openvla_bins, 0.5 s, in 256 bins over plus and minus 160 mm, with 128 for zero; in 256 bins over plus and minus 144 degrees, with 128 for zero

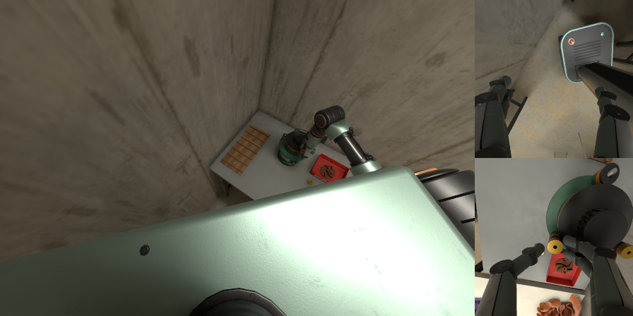R 316 -35 755, 0 44 90, 33 -85 42, 28, tips 0 -23 146, 12 22 147, -12 22 146. L -272 450 686, 0 44 90, 100 4 -2, 126, tips 0 75 146, 12 -74 147, -12 -74 147. Base. Camera 867, 0 -44 -90

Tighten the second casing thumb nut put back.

129 128 128 128 104 80 57 128 128 128 128 128 128 128 128 128 128 128 128 128 128 128 255 128 128 128 128 128 128 128 128 128 128 128 128
